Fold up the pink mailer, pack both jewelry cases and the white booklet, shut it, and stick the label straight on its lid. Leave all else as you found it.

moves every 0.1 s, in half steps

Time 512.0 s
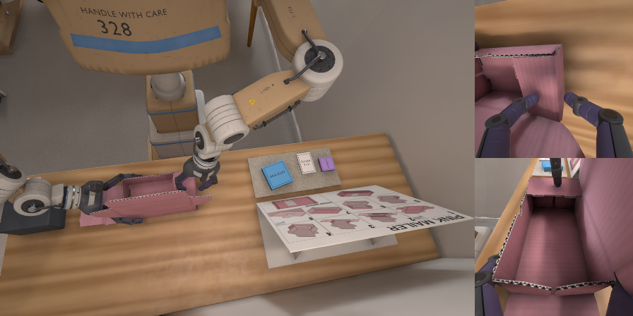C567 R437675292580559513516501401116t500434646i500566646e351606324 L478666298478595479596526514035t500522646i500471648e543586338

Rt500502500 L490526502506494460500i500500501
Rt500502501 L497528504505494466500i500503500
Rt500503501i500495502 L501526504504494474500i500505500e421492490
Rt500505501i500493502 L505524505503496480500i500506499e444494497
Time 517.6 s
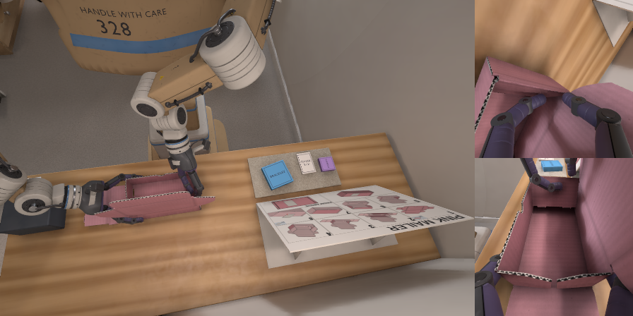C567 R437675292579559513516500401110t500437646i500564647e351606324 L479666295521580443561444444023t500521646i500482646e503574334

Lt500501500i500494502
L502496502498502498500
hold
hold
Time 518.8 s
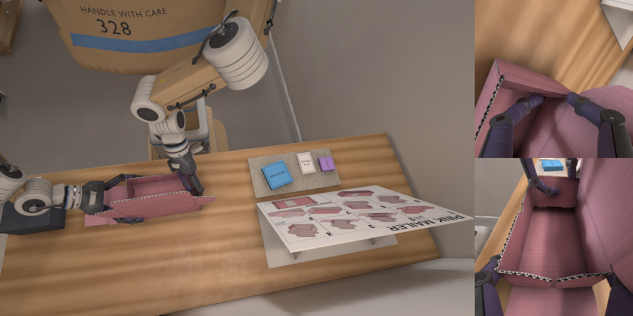C567 R437675292579560513516500401110t500437646i500564647e352606323 L478668296521584450561449440032t500526646i500478647e504574334

L493522503511512496500t500495499
L494522501509512495500t500492499
Rt500511502i500481503 Lt500489499i500499500
R500496500 L496520499506506503500t500487500
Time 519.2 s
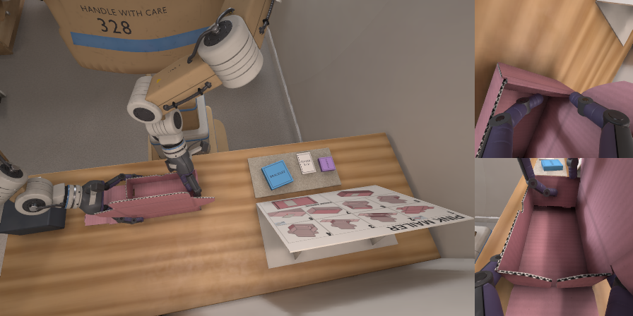C567 R437676292579560513515500401110t500437646i500564647e352606323 L478668296522584451555448435036t500530646i500477647e502575335

Lt500486499
Lt500484499
Lt500483498i500501500
Lt500482498
Lt500481497i500502499
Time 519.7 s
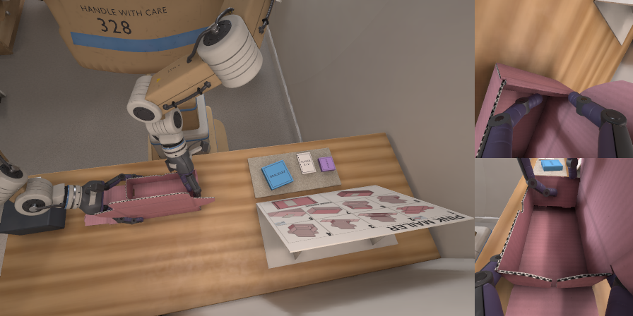C567 R437675292579560513515501401110t500437646i500564647e352606323 L478668296523584450554447435035t500528647i500476647e502575335

Lt500480496i500503499e517520496
Lt500480496e523530495
L495520503506504503500t500479495e519534497
L500514502495510495500t500478495i500503499e506526499
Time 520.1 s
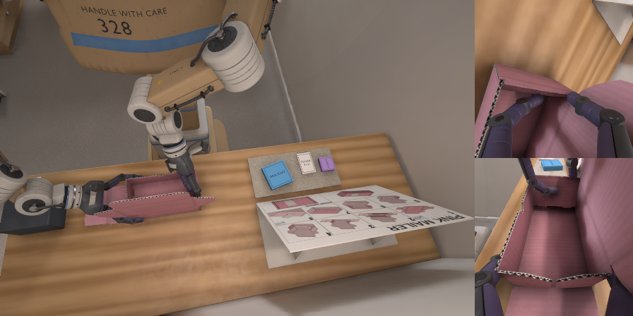C567 R437676292579560513515500401110t500437646i500564647e352607323 L478668296523583449554446435032t500526647i500477647e503578334

L504508503485516490500t500478495e496520501
L506498503489516492500t500479494
L507490505499510496500
L512490504503508494500t500487495i500504500
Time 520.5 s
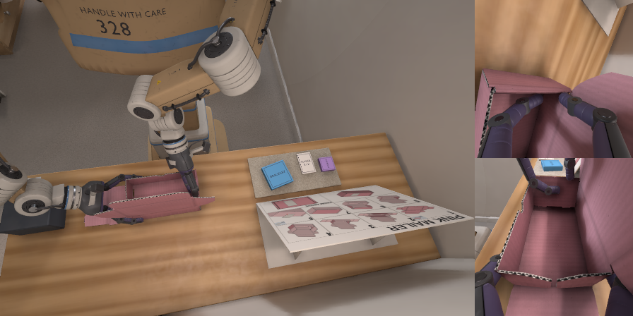C567 R437675292579559513516500401110t500437646i500563647e351606323 L479666295523577441544437436018t500513645i500477646e502579335

L511494506503510492500t500493497
L514496504502512490500t500511503
L514500502502514488500t500516504
L516502500502512486500t500514503
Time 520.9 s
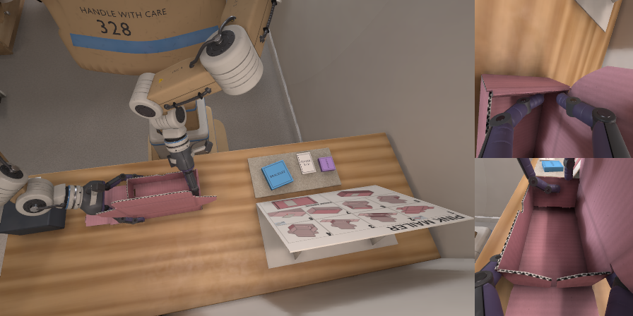C567 R438675292579559513516500401110t500437646i500563647e352606323 L479666295523577440536436432019t500515645i500479647e503578334

L516504502502510488500i500503500
Lt500503501
hold
L508500501500502498500i500499500
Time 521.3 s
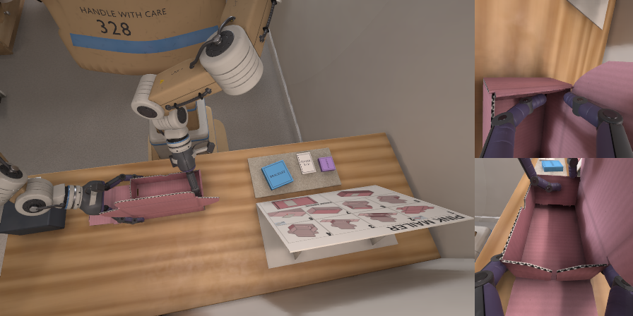C567 R438675292579559513516500401109t500437647i500563647e351606323 L481667295523576440530435430023t500522646i500482646e503578334

Li500498501
L508498501i500497501
Rt500514501i500477502 L508498501i500496501
Rt500516501i500474502 L512500498i500496501
L517500496500502498500i500495501
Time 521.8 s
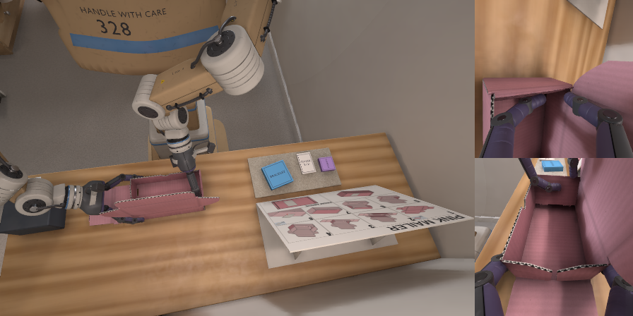C567 R438675292579559513516500401109t500438647i500563647e352606323 L481667295523577440529436429024t500522646i500481646e503578334

Ri500473502 L521500497i500495502e510494498
L522502499498502498500
L520502501
L514500502i500495503
